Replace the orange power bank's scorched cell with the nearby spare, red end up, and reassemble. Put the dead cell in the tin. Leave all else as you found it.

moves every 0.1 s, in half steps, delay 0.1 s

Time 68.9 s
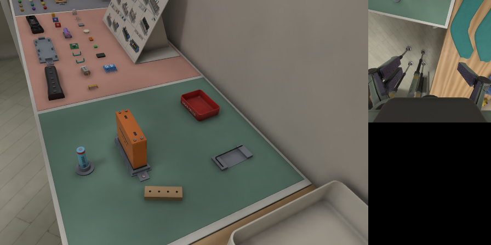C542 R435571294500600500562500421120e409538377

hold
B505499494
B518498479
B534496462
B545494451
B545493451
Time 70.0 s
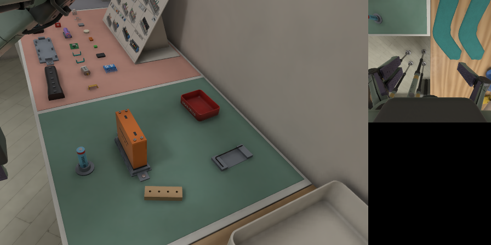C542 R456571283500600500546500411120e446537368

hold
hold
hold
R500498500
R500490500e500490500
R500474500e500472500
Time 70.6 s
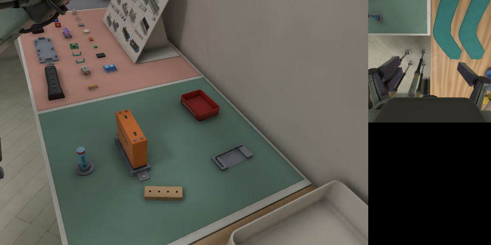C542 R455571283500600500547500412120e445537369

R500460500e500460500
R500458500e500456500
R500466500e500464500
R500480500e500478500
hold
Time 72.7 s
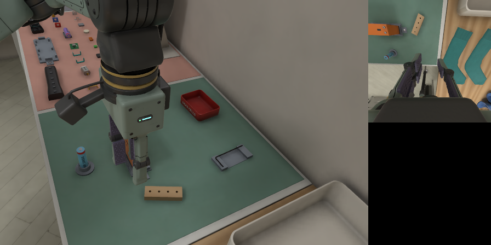C542 R490584320499600499549500413033e436545388

R578550583
R578552583502498499500
R578550583502498499500
R579550582501496497500
R579552582
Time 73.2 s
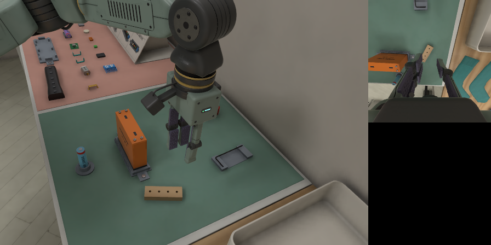C542 R510598343499600499552500414033e436553391

R579550582
R580550583501498497500
R577550581
R571546573504498498500
R562538564504498498500
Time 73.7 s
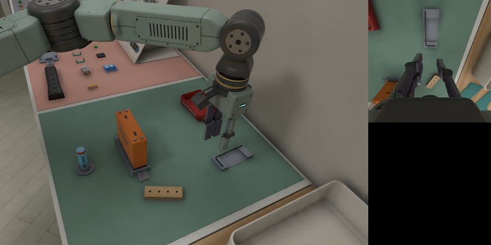C542 R530612365499600499553500415033e443561388

R548528548
R534518533
R519508517
hold
R503500501
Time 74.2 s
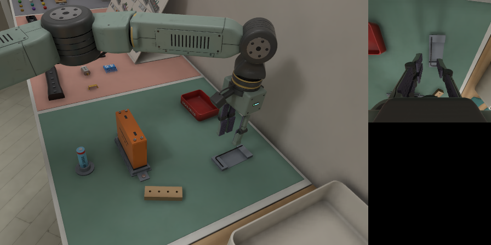C542 R540618375499600500554500416033e450565381

hold
hold
R501514497499500498483
R500528496
R499540494500502500500
R498544492
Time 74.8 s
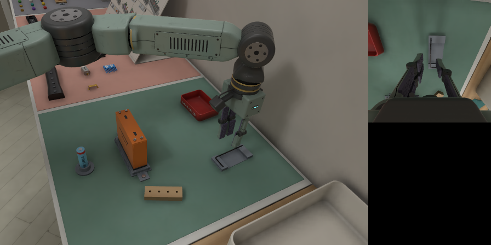C542 R540621375500600500554500416026e450566382

R499540494
R499534498
R500524500
R500518500
hold
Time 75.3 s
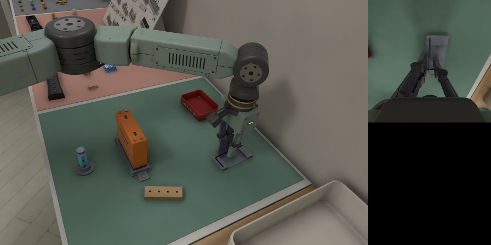C542 R540631373500600500553500415016e450571382

R500504500
R500500500500500500483
hold
hold
hold
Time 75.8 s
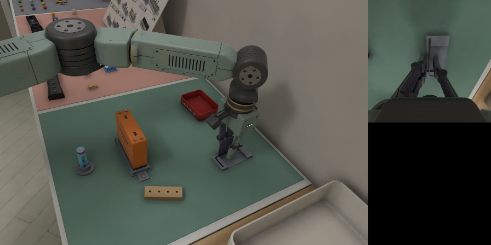C542 R540632373500600500553500415012e450571382

hold
hold
hold
hold
hold
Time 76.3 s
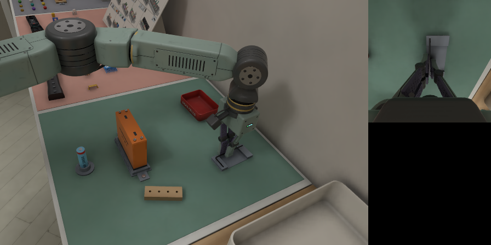C542 R540632373500600500553500415002e450571382

hold
R500484500
R498466501
R494454501496494506500
R483450502489484514500
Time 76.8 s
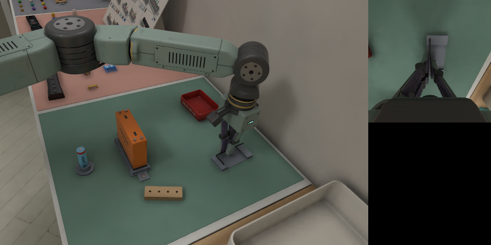C542 R540628373500600500553500415002e449570382

R458442505479468526500
R429438510468456535500
R410436512461450539500e477486522
R398436514453444540500e449474542
R393438514448442534500e423478566
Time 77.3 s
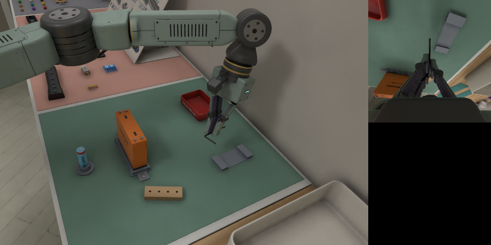C542 R526613375481595475577499436002e448565383

R396442515443442530500e395506577
R392446515438442523500e366530587
R390450515435442518500e338552583
R391452517434440510500e314570570
R391454517430438503500e294586548
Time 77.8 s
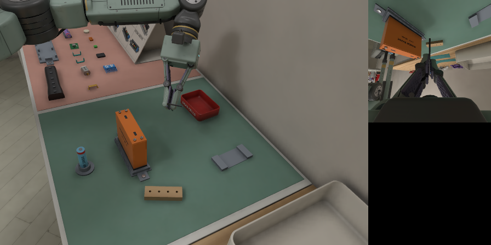C542 R498598378489563423599499485002e417567404

R395462517433440495500e293606518
R404472517437444488500e304620486
R429488514448454485500e347612463
R450504511458462487500
R473516504476478492500
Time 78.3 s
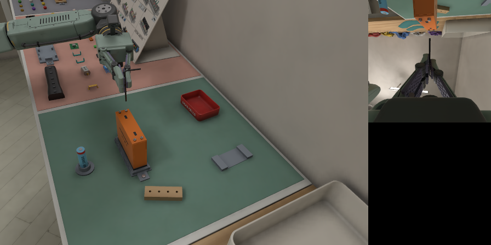C542 R472590383537512408593499537002e366594406

R489522501489490496500
hold
R500506500
R500500500502500499500
R500500500
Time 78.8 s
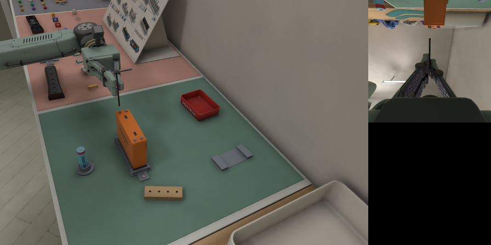C542 R469593383547500411589500547002e358603401

hold
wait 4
R502508499498500501500
R501516497
R501520497
R500518500
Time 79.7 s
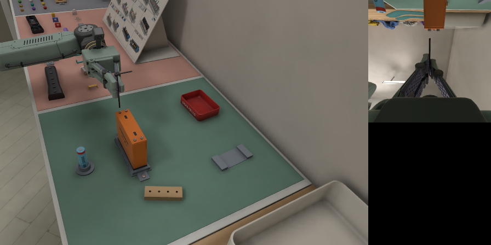C542 R469595383547500412588501547002e358604400

R500514500
R500510500
R500506500
hold
hold
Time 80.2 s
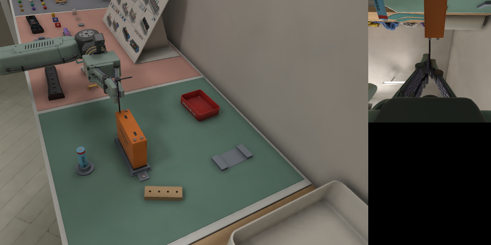C542 R469598383547499412588500547002e358606400

R500502500500500500528
hold
hold
hold
hold
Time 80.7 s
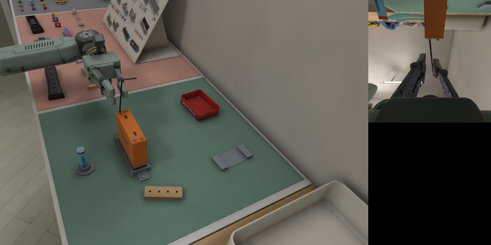C542 R469598383547499412588500547021e358606399

hold
hold
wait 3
R492500515
R483498530
R482488536507506497500
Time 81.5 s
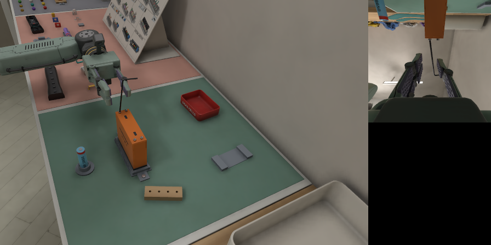C542 R468598384547499412588500547034e358606399

R486478531517516494500
R492464524539534488500e561422539
R496454520560550482500e591392547
R504452509571560477500e608382539
R513460498574564478500e604376523
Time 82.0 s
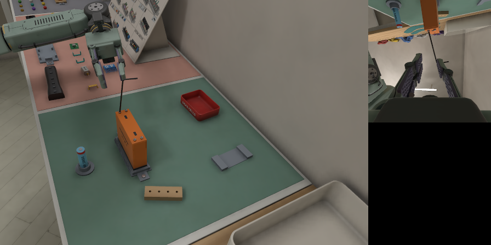C542 R465591392526521406596483523034e370591407

R517466490574564478500e588348507
R520468486574564478500e565326487
R523472482575564475500e552348475
R526476481573564476500e542390471
R527482478569560478500
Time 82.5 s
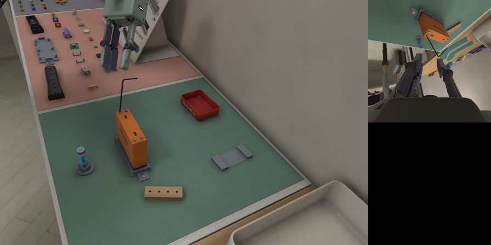C542 R469582390488577438582472450034e391552407

R528484475564554480500
R522494476549540485500
R517500481532528489500
R509502491514514493500
R503500496
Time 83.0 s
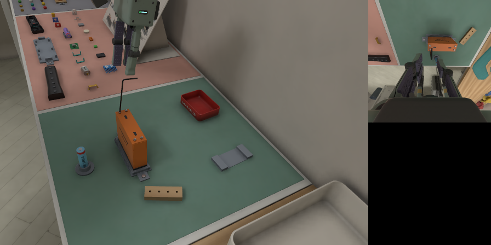C542 R476579384485598491548499412034e397538401

hold
hold
hold
R499508498500500500483
R498518496503498501500
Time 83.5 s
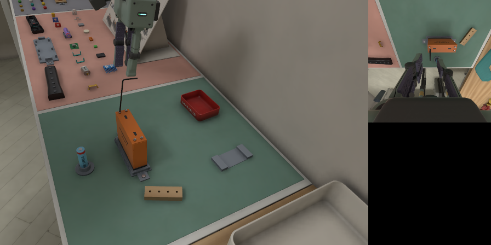C542 R476579383487599492546499411034e397537401

R496532495
R495540494502498499500
R496538495502498499500
R495532498
R497520499
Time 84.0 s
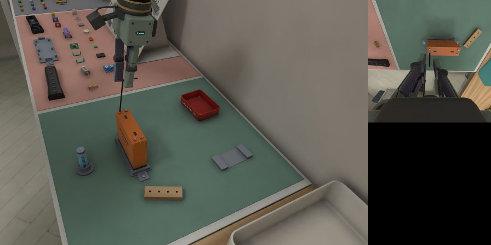C542 R475588382487599494548502412017e396540403

R497510499
R500504500
R500502500
hold
R500500500500500500483
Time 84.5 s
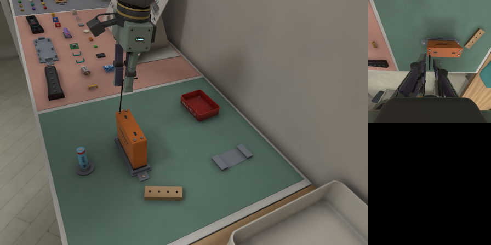C542 R475590382487599494548501412017e395542403

hold
hold
hold
hold
hold
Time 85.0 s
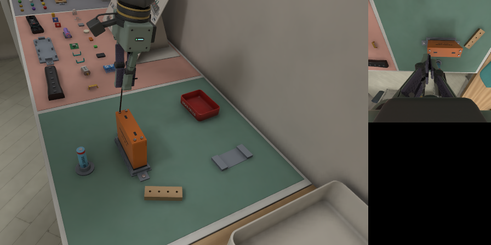C542 R475590382487599494548501412002e395542403

hold
hold
hold
R495498498504500494500
R491498495505500487500e467492500
